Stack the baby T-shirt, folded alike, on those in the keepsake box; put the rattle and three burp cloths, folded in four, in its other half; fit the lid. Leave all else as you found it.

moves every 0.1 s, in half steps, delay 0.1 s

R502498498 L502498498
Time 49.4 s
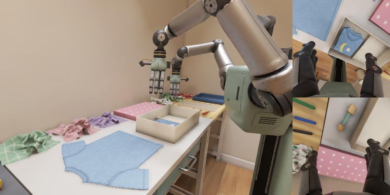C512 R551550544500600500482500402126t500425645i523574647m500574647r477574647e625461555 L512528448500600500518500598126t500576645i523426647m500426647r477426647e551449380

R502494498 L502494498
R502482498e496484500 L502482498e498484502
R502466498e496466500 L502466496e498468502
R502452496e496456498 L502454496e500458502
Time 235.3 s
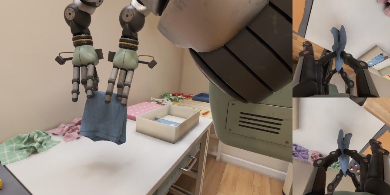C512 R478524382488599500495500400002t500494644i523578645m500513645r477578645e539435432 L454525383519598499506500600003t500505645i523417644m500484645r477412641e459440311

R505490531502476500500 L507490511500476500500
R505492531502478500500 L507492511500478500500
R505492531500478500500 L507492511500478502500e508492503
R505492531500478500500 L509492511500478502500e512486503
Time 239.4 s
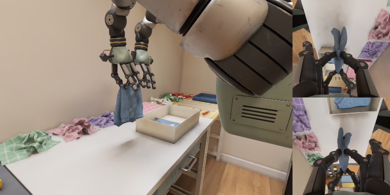C512 R489521434491599487583500444002t500494644i523578645m500513645r477578645e567435464 L476521415510598514417500556003t500505645i523417644m500485645r477412641e466444327

B500437500
B500437500
R502498496 B500438500
B500444500
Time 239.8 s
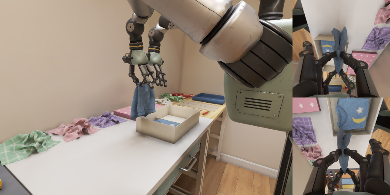C512 R505521458491599487583500444002t500494644i523578645m500513645r477578645e582435487 L492521438510598514417500556003t500505645i523417644m500485645r477412641e481444350

B500449499
B500458499
B500468500
B500479500
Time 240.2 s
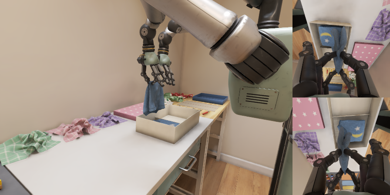C512 R517521476491599486583500444002t500494644i523578645m500513645r477578645e595435506 L504521457510599514417500556003t500505645i523417644m500485645r477412641e494444369

B500490500
hold
hold
hold
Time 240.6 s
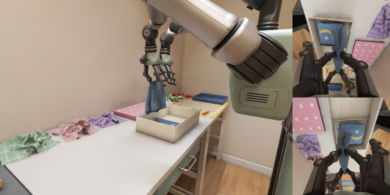C512 R519521479491599487583500444002t500494644i523578645m500513645r477578645e598435511 L506521459510598514417500556003t500505645i523417644m500485645r477412641e497444374

hold
hold
hold
hold
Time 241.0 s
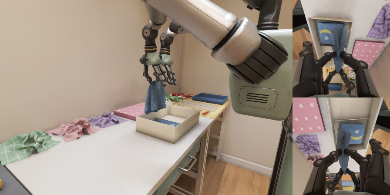C512 R519521479491599487583500444002t500494644i523578645m500513645r477578645e598435511 L506521459510598514417500556003t500505645i523417644m500485645r477412641e497444374

hold
hold
hold
hold
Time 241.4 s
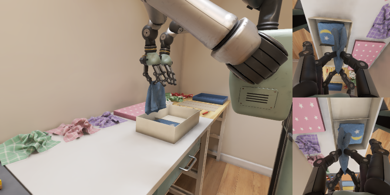C512 R519521479491599487583500444002t500494644i523578645m500513645r477578645e598435511 L506521459510598514417500556003t500505645i523417644m500485645r477412641e497444374

hold
hold
hold
hold
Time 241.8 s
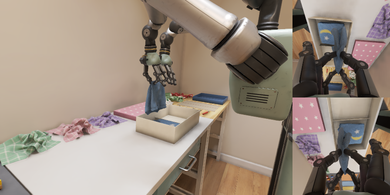C512 R519521479491599487583500444002t500494644i523578645m500513645r477578645e598435511 L506521459510598514417500556003t500505645i523417644m500485645r477412641e497444374

hold
hold
hold
R498498502 L498498502
R491498505 L491498505e507492507
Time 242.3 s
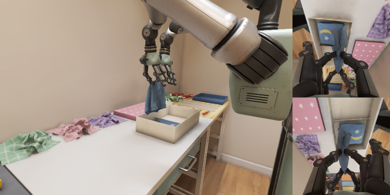C512 R519521479491599487583500444002t500494644i523578645m500513645r477578645e598435511 L506521459510598514417500556003t500505645i523417644m500485645r477412641e497444374

R483500508 L483500508e513484509
R479500512 L477500512e511490515
R472500515500502500500 L472500515
R468500517 L468500517
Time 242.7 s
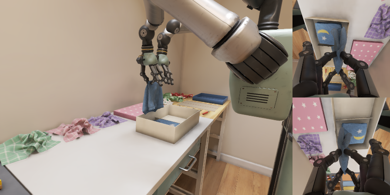C512 R514521481491599487583500444002t500494644i523578645m500513645r477578645e595436510 L501521462510599514417500556003t500505645i523417644m500485645r477412641e499442376

R468500517 L468502517
R470502517502502502500 L468502519502502502500
R472502517 L470502519
R472502517 L472502517
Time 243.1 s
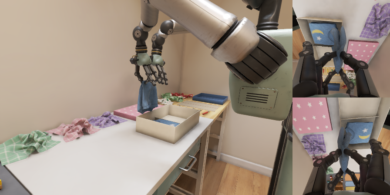C512 R507522486491599487582500443002t500494644i523578645m500513645r477578645e590437507 L493522466510598514418500557003t500505645i523417644m500485645r477412641e500442380

R470506519 L470506519
R468510521 L468510521
R468514519502502500500 L468514521
R470518519 L468520521500502500500
